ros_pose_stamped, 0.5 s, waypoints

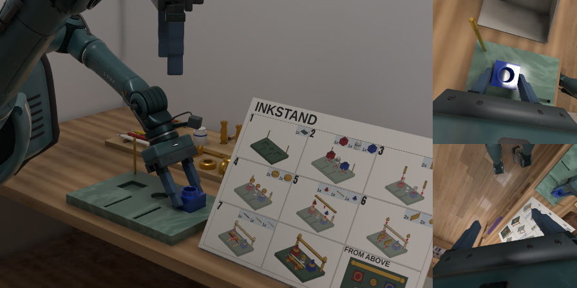R 332 -117 401, 0 0 -100, 0 100 0, 110. L 410 218 42, 34 -40 -85, -76 -65 0, 55. Base. Camera 213 -1132 613, 17 93 -32, 98 -17 3
right_pose: {position: {x: 0.3321, y: -0.1173, z: 0.4012}, orientation: {x: 0.000, y: -1.000, z: 0.000, w: 0.000}}
right_gripper: {position: 0.1100}
left_pose: {position: {x: 0.4100, y: 0.2176, z: 0.0417}, orientation: {x: 0.875, y: -0.401, z: 0.248, w: 0.113}}
left_gripper: {position: 0.0548}
base: {forward: 0.0000, left: 0.0000, turn_left: 0.000}

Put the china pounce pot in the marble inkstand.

left_pose: {position: {x: 0.4099, y: 0.2176, z: 0.0467}, orientation: {x: 0.875, y: -0.401, z: 0.248, w: 0.113}}
left_gripper: {position: 0.0617}
